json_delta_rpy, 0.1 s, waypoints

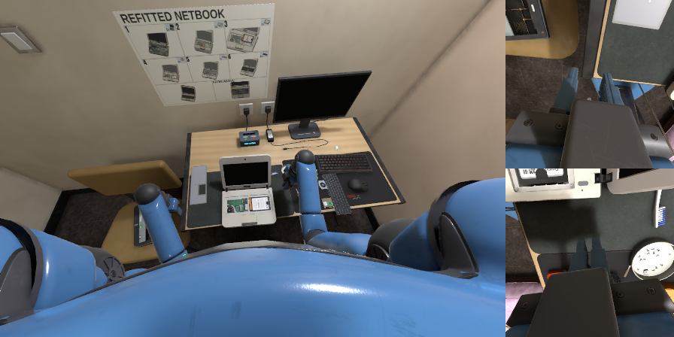R 434 -201 817, -9 20 -98, 99 14 -6, 9. L 331 325 855, 0 1 -100, -1 -100 -1, 34. Base. Head -5 60. Camera 97 -6 1614, 49 -4 -87, -8 -100 0

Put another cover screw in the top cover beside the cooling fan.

{"right": {"position": {"x": 33.3, "y": -99.6, "z": -2.3}, "rotation": {"roll": 12.8, "pitch": -2.2, "yaw": 11.2}, "grip": 0.10}, "left": {"position": {"x": -0.1, "y": -0.2, "z": 0.3}, "rotation": {"roll": -0.1, "pitch": 0.1, "yaw": -0.1}}, "base": {"forward": -0.1, "left": -0.1, "turn_left": 0.0}, "head": {"pan": -0.6, "tilt": 0.0}}
